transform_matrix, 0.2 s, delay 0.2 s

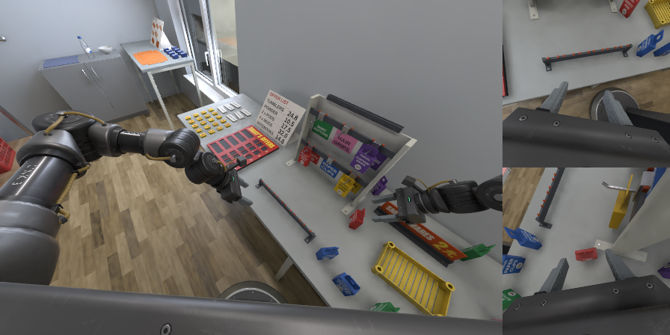R 436 -430 134, 21 53 -82, 93 -36 0, 69. L 452 40 171, 15 -55 -82, -97 -26 0, 66. Base. Camera 127 5 692, 65 4 -76, 6 -100 0
right matrix: 0.301 0.931 0.206 0.436 0.766 -0.364 0.530 -0.430 0.568 -0.001 -0.823 0.134; gripper: 0.069
left matrix: 0.212 -0.965 0.154 0.452 -0.791 -0.262 -0.553 0.040 0.574 -0.005 -0.819 0.171; gripper: 0.066
base: 0.000 0.000 0.000

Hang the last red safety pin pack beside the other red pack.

right matrix: 0.308 0.926 0.216 0.433 0.760 -0.377 0.529 -0.424 0.572 0.001 -0.821 0.127
left matrix: 0.212 -0.965 0.154 0.453 -0.791 -0.262 -0.552 0.040 0.573 -0.004 -0.819 0.171
